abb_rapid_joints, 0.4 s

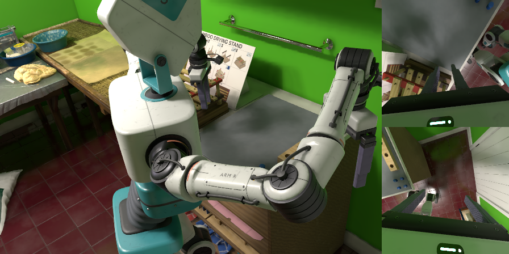R joints 121 54 -94 94 110 -109 43, 439 -301 319, 0 0 -100, 0 -100 0, 128. L joints 60 94 -43 141 101 -98 17, 273 347 179, 5 3 -100, -52 -85 -5, 38. Torso joints 326. Base. Camera 1 -882 923, 13 82 -56, 96 -24 -13
T_ROB_R: MoveAbsJ [120.9,53.8,-93.9,94.2,110.4,-109.4,43.4], vmax, fine, tool0;
T_ROB_R: g_MoveTo 128.0;
T_ROB_L: MoveAbsJ [59.9,93.7,-43.3,140.9,101.1,-98.3,17.0], vmax, fine, tool0;
T_ROB_L: g_MoveTo 38.0;
Set_torso [325.5];
Set_base [0.0,0.0,0.0];

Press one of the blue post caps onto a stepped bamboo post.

T_ROB_R: MoveAbsJ [120.8,53.9,-94.0,94.4,110.4,-109.2,43.4], vmax, fine, tool0;
T_ROB_L: MoveAbsJ [63.1,66.0,-52.9,140.2,87.5,-106.4,55.5], vmax, fine, tool0;
Set_torso [326.9];
